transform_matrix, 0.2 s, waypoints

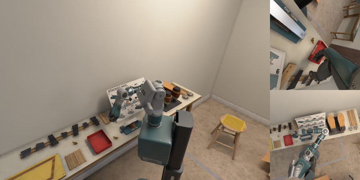R 408 -230 135, 70 -4 -71, -42 78 -45, 39, tips 14 19 124, 23 74 126, 6 74 125, -10 40 66, -22 39 60. Base. Camera 13 574 937, 20 -82 -53, -97 -25 1
matrix: -0.576 -0.425 0.698 0.408 -0.620 0.784 -0.035 -0.230 -0.532 -0.454 -0.715 0.135; gripper: 0.039; thumb: 0.014 0.019 0.124; index: 0.023 0.074 0.126; middle: 0.006 0.074 0.125; ring: -0.010 0.040 0.066; little: -0.022 0.039 0.060
base: 0.000 0.000 0.000

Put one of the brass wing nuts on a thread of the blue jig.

matrix: -0.545 -0.283 0.789 0.465 -0.551 0.830 -0.083 -0.191 -0.632 -0.480 -0.609 0.135; thumb: 0.015 0.019 0.124; index: 0.023 0.073 0.125; middle: 0.006 0.073 0.125; little: -0.021 0.039 0.059
